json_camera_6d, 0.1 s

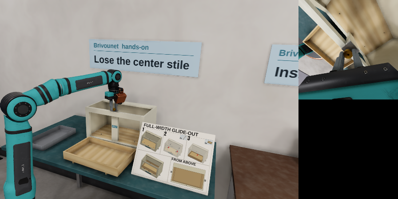R -243 62 1273, -5 97 25, 74 -14 66, 25. Base. Camera 687, 4 -97 -26
{"arm": {"position": [-0.243, 0.062, 1.273], "rotation": [-0.676, -0.217, 0.704, 0.735, -0.138, 0.663], "gripper": 0.025}, "base": [0.000, 0.000, 0.000]}

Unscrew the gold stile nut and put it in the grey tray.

{"arm": {"position": [-0.243, 0.062, 1.273], "rotation": [-0.978, -0.095, 0.188, 0.206, -0.237, 0.949], "gripper": 0.000}, "base": [0.000, 0.000, 0.000]}
